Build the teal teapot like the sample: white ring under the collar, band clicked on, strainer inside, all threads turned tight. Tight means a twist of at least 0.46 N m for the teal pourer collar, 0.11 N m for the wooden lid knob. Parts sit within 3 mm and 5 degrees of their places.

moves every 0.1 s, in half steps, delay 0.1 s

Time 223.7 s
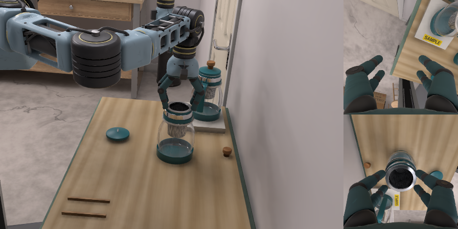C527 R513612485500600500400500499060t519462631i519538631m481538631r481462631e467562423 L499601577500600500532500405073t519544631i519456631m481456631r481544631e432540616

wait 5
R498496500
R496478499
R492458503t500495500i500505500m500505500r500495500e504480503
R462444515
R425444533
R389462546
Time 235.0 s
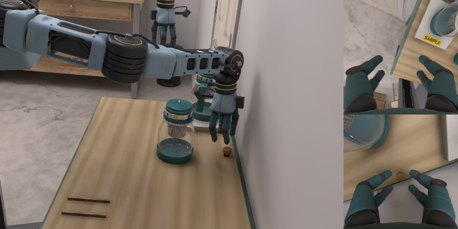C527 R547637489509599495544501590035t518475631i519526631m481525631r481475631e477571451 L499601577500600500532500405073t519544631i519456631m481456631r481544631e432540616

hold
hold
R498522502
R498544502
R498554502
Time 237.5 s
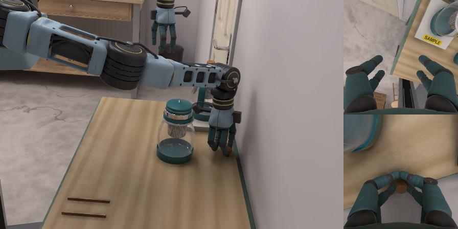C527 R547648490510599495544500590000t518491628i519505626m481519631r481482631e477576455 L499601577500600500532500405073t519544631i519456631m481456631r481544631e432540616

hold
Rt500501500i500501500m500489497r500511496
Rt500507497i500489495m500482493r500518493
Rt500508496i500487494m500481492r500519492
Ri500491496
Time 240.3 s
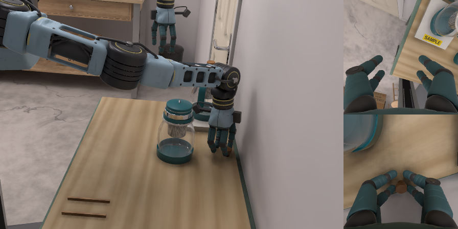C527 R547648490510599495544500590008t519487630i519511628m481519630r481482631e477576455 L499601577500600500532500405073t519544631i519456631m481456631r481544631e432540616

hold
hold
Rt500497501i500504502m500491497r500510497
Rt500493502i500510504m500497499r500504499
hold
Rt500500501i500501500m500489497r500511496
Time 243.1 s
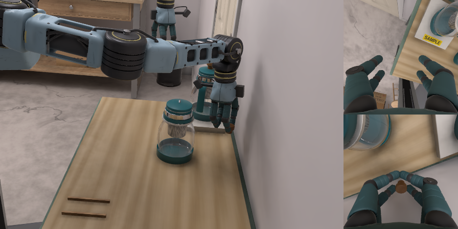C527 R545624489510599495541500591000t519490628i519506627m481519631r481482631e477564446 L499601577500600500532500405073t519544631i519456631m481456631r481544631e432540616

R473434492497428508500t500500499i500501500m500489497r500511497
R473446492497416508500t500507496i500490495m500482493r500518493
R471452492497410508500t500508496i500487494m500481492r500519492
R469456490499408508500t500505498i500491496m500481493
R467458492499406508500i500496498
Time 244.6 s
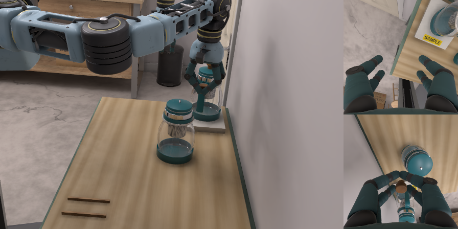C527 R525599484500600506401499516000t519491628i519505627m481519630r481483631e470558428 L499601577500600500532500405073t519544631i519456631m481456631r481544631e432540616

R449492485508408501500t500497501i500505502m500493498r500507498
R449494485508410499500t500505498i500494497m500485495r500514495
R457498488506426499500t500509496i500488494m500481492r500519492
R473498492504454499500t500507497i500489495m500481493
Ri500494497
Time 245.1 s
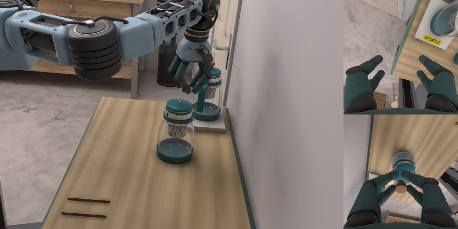C527 R516598481496600509410500457000t519492627i519505626m481519630r481482631e466558421 L499601577500600500532500405073t519544631i519456631m481456631r481544631e432540616

Rt500499500i500499500m500486495r500515494
Rt500493503i500509504m500496499r500504499
Ri500510504m500497499r500503499
R498500502t500497501i500505502m500493498r500507498
R496508501t500505498i500494497m500485495r500515494
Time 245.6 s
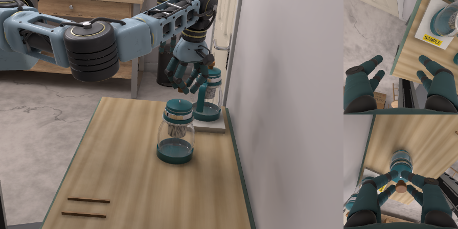C527 R515598480495599510412500452009t519486630i519511629m481520631r481482631e466558421 L499601577500600500532500405073t519544631i519456631m481456631r481544631e432540616

R496518503t500509496i500488494m500481492r500519492
R496526503t500507497m500481493
R496528503i500494498
Rt500497502i500504502m500491497r500509497
Rt500493503i500510504m500497499r500503499
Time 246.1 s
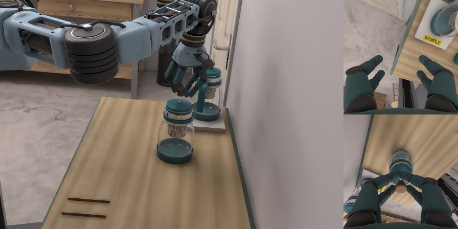C527 R515602481495599509412500453000t519492627i519504626m481519630r481482631e466559420 L499601577500600500532500405073t519544631i519456631m481456631r481544631e432540616

hold
Rt500500499i500501500m500490497r500511497
Rt500507497i500490496m500482494r500518493
R498500502t500508497i500487495m500481493r500519493
Ri500491496
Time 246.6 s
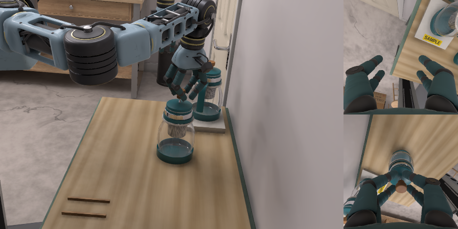C527 R515602481495599510412500453000t519491628i519506627m481519631r481483631e466559420 L499601577500600500532500405073t519544631i519456631m481456631r481544631e432540616

hold
Rt500497501i500504502m500491497r500509497
Rt500493503i500510504m500497499r500503499
hold
Rt500500499i500501500m500489497r500511497
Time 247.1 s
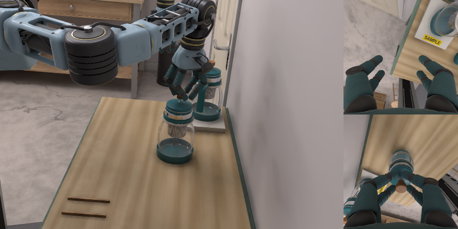C527 R515603481495599510412500453009t519486630i519511629m481520631r481482631e466560420 L499601577500600500532500405073t519544631i519456631m481456631r481544631e432540616

Rt500508496i500490495m500482493r500518493
Ri500488494m500481492r500519492
Ri500491496m500481493
R498500502t500500501i500498500m500485495r500515494
R498502502t500494503i500508504m500495499r500505499
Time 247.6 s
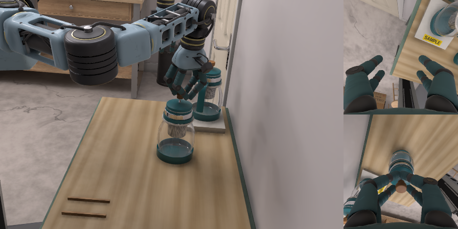C527 R515603481495599510412500453000t519491627i519505626m481519630r481483631e466560420 L499601577500600500532500405073t519544631i519456631m481456631r481544631e432540616

R497506504t500493503i500510504m500497499r500503499
R496508503t500496501i500506502m500494498r500506498
R496510501t500504498i500495497m500486495r500514494
R496510501t500509496i500487494m500481492r500519492
R498510500i500489495m500481493
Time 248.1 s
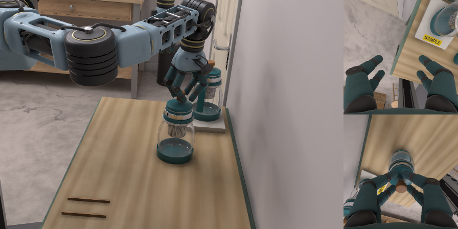C527 R515605481495599509412500453000t519492627i519505626m481519630r481483630e466560420 L499601577500600500532500405073t519544631i519456631m481456631r481544631e432540616

R498510502t500503499i500494497
R498510502t500497502i500503502m500489497r500510497
Rt500493503i500510504m500497499r500503499
hold
R498498500t500499500i500501500m500490497r500510497
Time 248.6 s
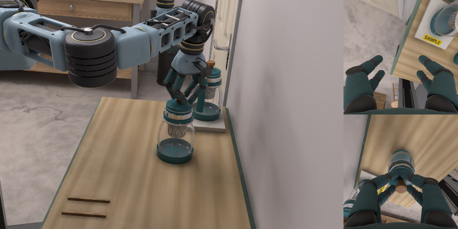C527 R515606481495599510412501453009t519486630i519511629m481520630r481482631e466561420 L498601577500600500532500405073t519544631i519456631m481456631r481544631e432540616

Rt500507497i500490496m500483494r500517494
Rt500509496i500488494m500481493r500519492
Ri500491496
Rt500503499i500496498r500518493
Rt500502499
R496500501500510500500t500496502i500504502m500490497r500509497
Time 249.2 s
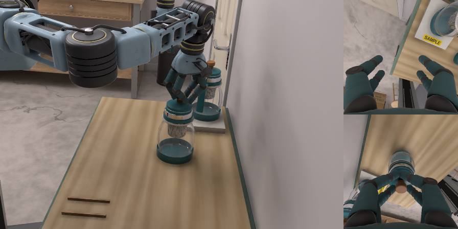C527 R515606481495599510412500453000t519492627i519504626m481519630r481483630e466561420 L499601577500600500532500405073t519544631i519456631m481456631r481544631e432540616

R492502499500532500500t500493503i500510504m500497499r500503499
R488504496500558500500
R482504496500586500500t500502499i500497499m500486496r500514496
R480504497500606500500t500512494i500482491m500475489r500525489
R478502499500616500500t500516492i500477486m500470485r500530484
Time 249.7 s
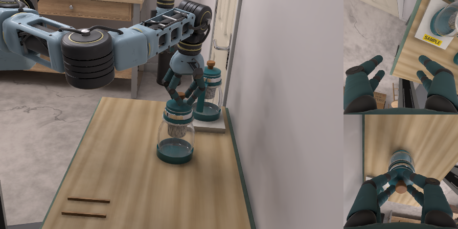C527 R513606481500599511400501492000t519491628i519506627m481519630r481482631e463561418 L498601577500600500532500405073t519544631i519456631m481456631r481544631e432540616

R478502501500620500500t500511494i500484490m500470485r500530484e490494487
R479502505500622500500t500505498i500493496m500477490r500523489
R481502510500622500500t500498501i500503501m500487495r500513495
R480502512500622500500t500491503i500512504m500497499r500503499
R484502514500622500500
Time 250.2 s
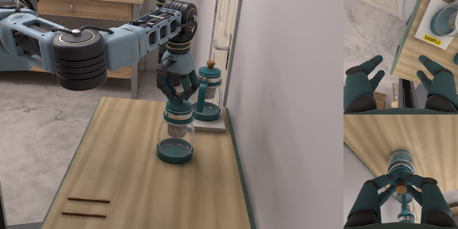C527 R510606482508599508422501563000t519491627i519505626m481519630r481482630e462560415 L498601577500600500532500405073t519544631i519456631m481456631r481544631e432540616

R485502518500622502500t500497501i500505502m500493498r500508498
R489502519500622500500t500508497i500489495m500480493r500520492
R491502521500622500500t500516493i500477488m500470486r500530485e523496527
R495502522500622500500t500514493i500479488m500470485
R499502520500622500500t500507497i500489494m500473488r500527487
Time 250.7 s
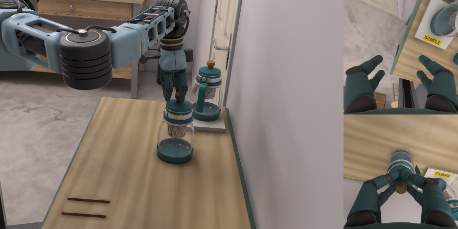C527 R508606485511599500496501600000t519492626i519503625m481518630r481483630e465560420 L499601577500600500532500405073t519544631i519456631m481456631r481544631e432540616

R504502519500622500500t500501500i500499499m500482493r500518492
R506502519500620500500t500494503i500508504m500492498r500509498
R508502517502620500500t500491504i500513505m500497500r500503500
R512502516500622500500t500494502i500507503m500493498r500507498e522498535
R515502512500622500500t500506497i500491496m500481493r500520492e518500533
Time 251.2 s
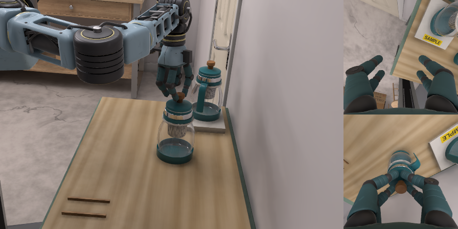C527 R509606489507599492573501569010t519486630i519512629m481519631r481481631e470561427 L499601577500600500532500405073t519544631i519456631m481456631r481544631e432540616

R517502510500622498500t500516492i500477487m500470485r500530484e516500530
R517502506500622498500t500515493m500470485r500531484e513504526
R518502502500622498500t500507497i500489494m500473487r500528486e513504526
R516502498500622500500t500501500i500499499m500482493r500519492e510502519
R517502496500620500500t500494502i500508503m500492497r500509497e506504515
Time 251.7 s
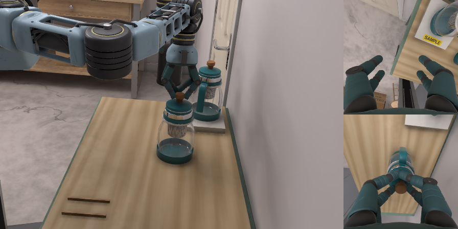C527 R513606490499599489600500490000t519492627i519503625m481518630r481483630e473561432 L499601577500600500532500405073t519544631i519456631m481456631r481544631e432540616

R515502492500620500500t500490503i500513505m500497499r500503499
R515502490500620498500t500494502i500508503m500493498r500507498
R512502485500622498500t500506497i500492496m500480492r500519492
R510500483500622498500t500516493i500478488m500470486r500530485
R508500483500622498500t500515493i500479488m500470485r500530484
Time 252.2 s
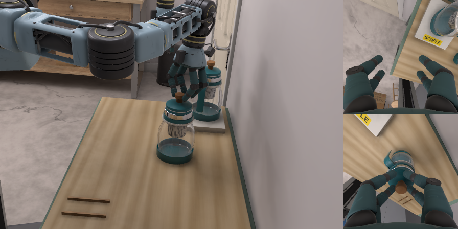C527 R516606488490599494551500414000t519492626i519504625m481519630r481483630e473562433 L499601577500600500532500405073t519544631i519456631m481456631r481544631e432540616

R505502480500620500500t500507497i500489494m500472487r500527486e490500481
R500502482500614500500t500500501i500499500m500482493r500518493
R498500484500600500500t500493503i500508504m500491498r500508498
R498500488500576498500t500492503i500510504m500493498r500506498
R497496492500546498500t500490502i500514504m500498499r500501499
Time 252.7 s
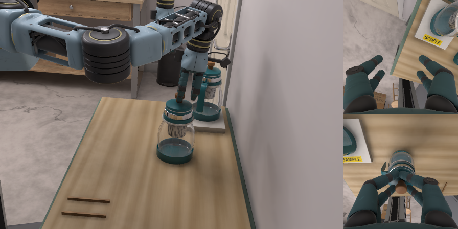C527 R517606485489599502483500401002t519488628i519507626m481520631r481482631e471562428 L498601577500600500532500405073t519544631i519456631m481456631r481544631e432540616

R497494496t500487502i500517503m500505500r500494500
Rt500488502i500516503m500507501r500492501
Rm500507501r500492501
Ri500505501
Rt500499500m500502500r500498500
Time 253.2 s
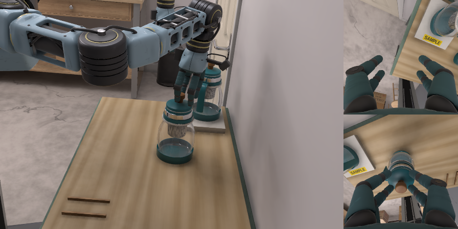C527 R517606484490599503469500405038t519473631i519527631m481526631r481474631e470562427 L499601577500600500532500405073t519544631i519456631m481456631r481544631e432540616

Rt500501500
Rt500501500
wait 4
R499496504500470500500
R499496510498438500500
R496496516498398500500
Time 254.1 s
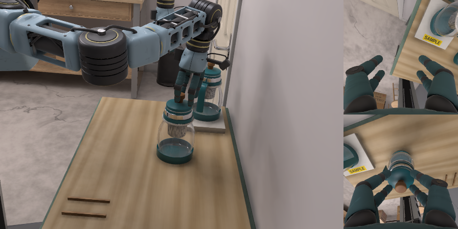C527 R517605485490599502482500402038t519473631i519527631m481527631r481473631e471562428 L499601577500600500532500405073t519544631i519456631m481456631r481544631e432540616

R491498519498372498500
R485498520500354498500e510496519
R480496515502348498500e505490509
R477496507502344498500
R476496499504344499500
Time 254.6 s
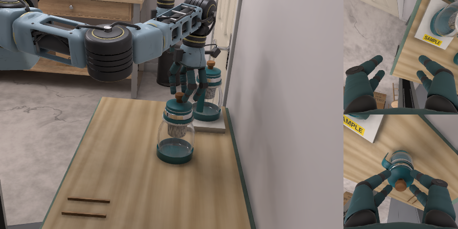C527 R515605488494600494571500430038t519473631i519527631m481527631r481473631e472561431 L499601577500600500532500405073t519544631i519456631m481456631r481544631e432540616

R479496491504344499500
R485498488504344499500
R492498485506344501500e487494476
R498498484506344503500
R506498487503344504500
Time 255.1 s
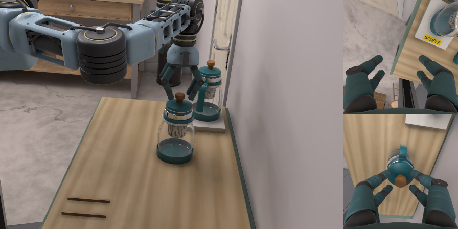C527 R513605485502600495595500532038t519473631i519527631m481527631r481473631e469561425 L499601577500600500532500405073t519544631i519456631m481456631r481544631e432540616

R511498491503344504500
R514498498503344504500
R516498504501344504500
R515498512501344504500e510494515
R510500517499344504500
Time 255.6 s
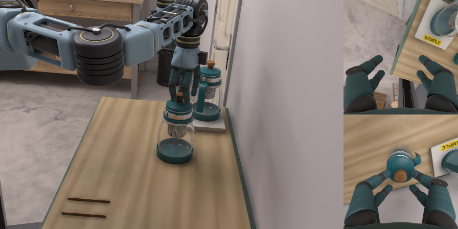C527 R516605485501600499515500599038t519473631i519527631m481527631r481473631e469561425 L499601577500600500532500405073t519544631i519456631m481456631r481544631e432540616

R503498523500344502500
R495498524500344502500
R487498521500344502500
R480500517500344500500t500501500i500499500m500499500r500502500
R476500513500344500500t500506499i500491498m500491498r500509498e502498502
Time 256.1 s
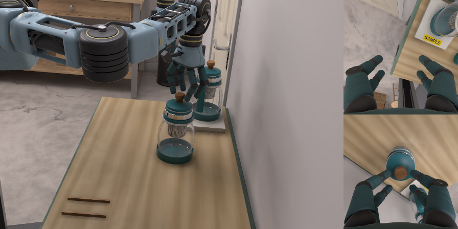C527 R515605489499600500419500559038t519473631i519527631m481527631r481473631e470561428 L499601577500600500532500405073t519544631i519456631m481456631r481544631e432540616

R473498509500344500500t500501500i500499500m500499500r500502500e498498498
R471498502500344500500i500500501m500499500e497494494
R472498496500348500500i500502501m500502501
R477500493500364500500r500498500
R483498492500388500500
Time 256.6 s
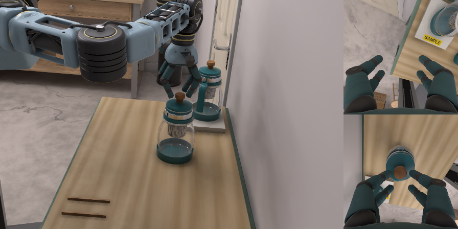C527 R510605490500600500410500457034t519475631i519525631m481525631r481476631e469560426 L499601577500600500532500405073t519544631i519456631m481456631r481544631e432540616

R489498492500424500500
R492498497500456500500t500506500i500494500m500494500r500506500
Rt500512500i500488500m500487500r500512500
R496500499500492500500t500512500i500487500m500487500r500512500
Rt500504499i500493498m500493498r500506498
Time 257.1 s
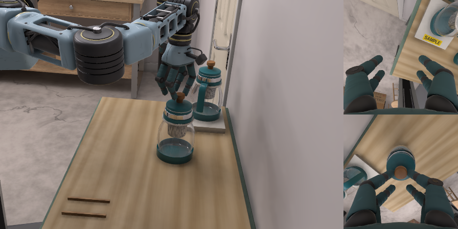C527 R509605489500600500430500429021t519482632i519519632m481515632r481484631e469561425 L499601577500600500532500405073t519544631i519456631m481456631r481544631e432540616

Rt500518491i500471485m500475486r500525487
Rt500531480i500454465m500461468r500539469
Rt500537474i500450454m500460461r500540462
Rm500464465r500536465
Rt500536478i500450457m500465468r500536468
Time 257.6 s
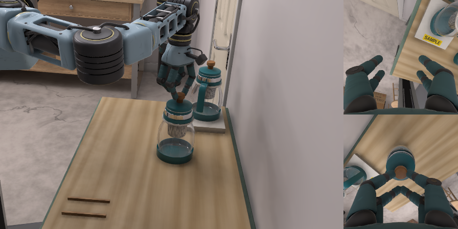C527 R509605489500600500430500428017t519484630i519517631m481504626r481495626e469561425 L499601577500600500532500405073t519544631i519456631m481456631r481544631e432540616

R498500502500504500500t500531483i500454466m500470476r500531476
R501504504500526500500t500526487i500460474m500475483r500525483
R507508507500556498500t500521491i500467481m500482489r500518489
R513508508500594498500e508500513
R517506508500624498500t500525488i500462476m500477484r500523485e508498513
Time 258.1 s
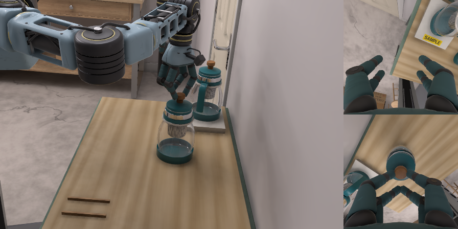C527 R511605490500600499411500455018t519483630i519517631m481505627r481495626e469561426 L498601577500600500532500405073t519544631i519456631m481456631r481544631e432540616

R522506505502644500500t500529485i500457471m500472480r500528480
R524506499502652500500t500532482i500454465m500468474r500532475
R523506493502654500500t500535478i500451459m500465469r500535469
R522506489500656498500t500537475i500449453m500463464r500537464
R518506484500656498500e500498500
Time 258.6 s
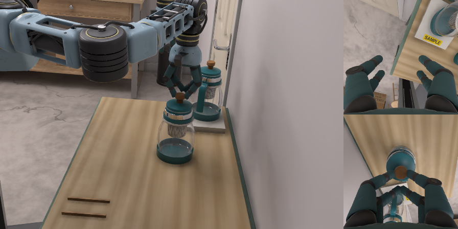C527 R515605489500600500411500546017t518484630i519517631m481504626r481495626e471561428 L498601577500600500532500405073t519544631i519456631m481456631r481544631e432541616

R515506480500656498500
R509506475500654498500
R503506474500654498500
R497506473500656498500
R493506473500656498500
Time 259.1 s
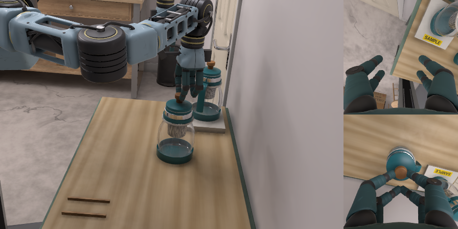C527 R517605485500600500499500600017t518484630i519517631m481504626r481495626e470561426 L498601577500600500532500405073t519544631i519456631m481456631r481544631e432540616

R487506474500656500500e488500480
R483506478500656500500
R478506481500656500500
R476506487500654500500
R473506492498654500500
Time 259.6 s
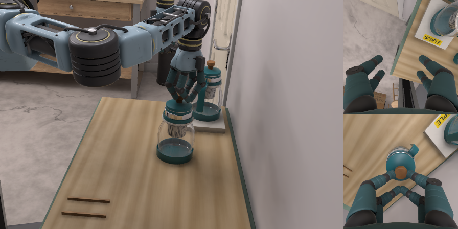C527 R514605481500600501593499538017t518484630i519517631m481504626r481495626e467561422 L498601577500600500532500405073t519544631i519456631m481456631r481544631e432541616

R472506498498654500500e491504489
R471506504500656502500e495500493
R473506509500656500500e497498496
R476508515500656502500e502500502
R480506517500654502500
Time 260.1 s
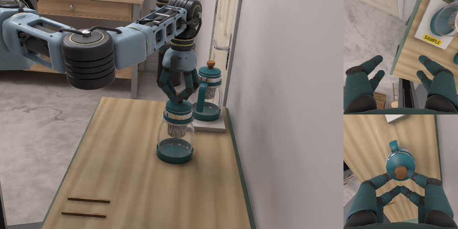C527 R510605481501600500583499445017t518484630i519517631m481504626r481495626e465561420 L498601577500600500532500405073t519544631i519456631m481456631r481544631e432540616

R483506522500654502500
R489506525500652502500
R493506523500638502500
R497506520500616500500t501531483i499454465m500468473r500532473
R498502514502578500500t500513495i500479491m500486492r500514492
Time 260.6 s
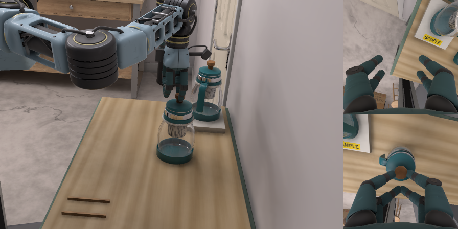C527 R508605485501600499498499400018t518484630i519517631m481504626r481495626e467562422 L498601577500600500532500405073t519544631i519456631m481456631r481544631e432540616

R499498508502542500500t500499500i500501500m500501500r500499500
Rt500497500i500503500m500503500r500497500
Rt500495500i500504500m500504500r500496500
Rt500492500i500506500m500513502r500488502
Rt500493501m500514503r500486503
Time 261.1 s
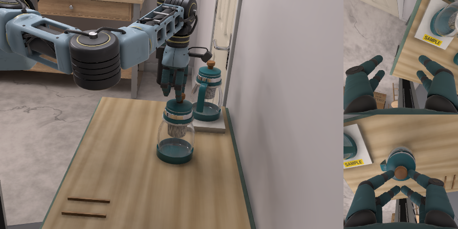C527 R508605486500600500480500402032t518476630i519524631m481513628r481486628e467563423 L499601577500600500532500405073t519544631i519456631m481456631r481544631e432540616

Rt500498501i500503500m500513503r500488503
Rm500508502r500492502
R498498498500488500500m500505501
R497498494500460500500m500503501r500497501e500494500
R498498486498426500500
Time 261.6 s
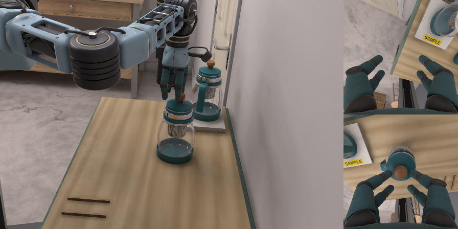C527 R508605486500600500487500401034t518475631i519525631m481524631r481476631e467562422 L499601577500600500532500405073t519544631i519456631m481456631r481544631e432540616

R498500482498390500500
R501500478500366500500
R507500479500352502500
R513498479500348502500e497494494
R516498484500346500500
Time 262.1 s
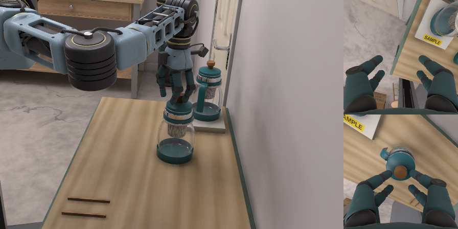C527 R509605482500600500568500427034t518475631i519526631m481525631r481476631e465562420 L499601577500600500532500405073t519544631i519456631m481456631r481544631e432540616

R520498488500346500500
R521498495500346500500
R522498499500346500500
R522498505500346500500e512498518
R521498509500346500500e514496520
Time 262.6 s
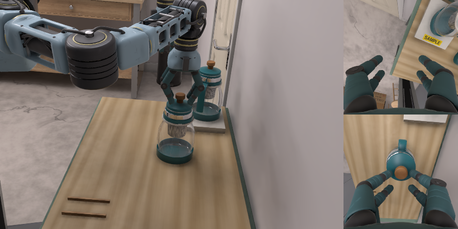C527 R514605481499600500597501526034t518475631i519526631m481525631r481475631e466562422 L499601577500600500532500405073t519544631i519456631m481456631r481544631e432541616

R518500515500346500500e515492522
R514500520500344498500
R511498522500346498500
R505498525500346500500
R501498524498346500500
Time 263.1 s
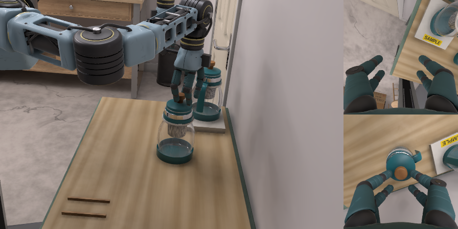C527 R517605485499600500512500599034t518475631i519526631m481525631r481475631e469561425 L499601577500600500532500405073t519544631i519456631m481456631r481544631e432540616

R495500526500346500500
R489500525500346500500e508494513
R485498522500346500500
R479498519500346500500
R476498515500346500500
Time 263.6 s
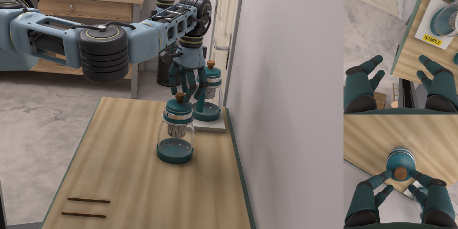C527 R515605489500600500418500557034t518475631i519526631m481525631r481475631e470561428 L499601577500600500532500405073t519544631i519456631m481456631r481544631e432541616

R474498511500346500500
R473498505500346500500
R472498498500346500500e495496491
R474500495500354500500
R479500491500372500500
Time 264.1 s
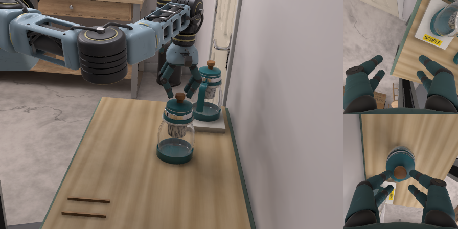C527 R511605490500600500407500464034t518475631i519526631m481525631r481475631e469561426 L499601577500600500532500405073t519544631i519456631m481456631r481544631e432540616

R485500492500402500500
R491498495500440500500
R494498497500470500500t500511500i500489500m500489500r500510500
R496498497500488500500t500512500i500487500m500488500r500512500
R496498499500494500500t500511500i500488500m500489500r500512500
